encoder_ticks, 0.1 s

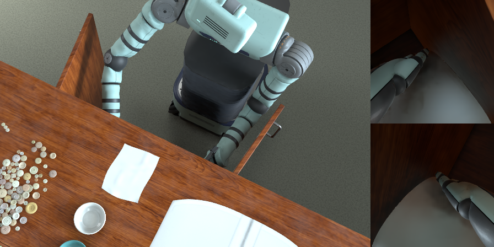R joints 59 39 -45 61 -128 -64 -47, 691 -131 658, 6 89 45, 96 -17 21, 23, tips 47 87 62, 23 121 81, 4 125 90. L joints 37 -2 0 90 130 -23 -22, 658 43 665, 39 -86 32, -90 -44 -9, 23, tips 47 -87 63, 23 -120 81, 3 -125 89. Torso joints 21. Camera 981 136 2067, -34 -10 -93, -43 90 6
2722,2492,1534,2741,586,1324,1510,23,47,87,62,23,121,81,4,125,90,2466,2021,2045,3069,3526,1786,1797,23,47,-87,63,23,-120,81,3,-125,89,21

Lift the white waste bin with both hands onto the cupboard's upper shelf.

2732,2501,1523,2733,581,1318,1538,6,47,87,62,23,121,81,-3,106,103,2472,2032,2040,3065,3544,1783,1797,6,47,-87,63,23,-120,81,0,-106,103,21
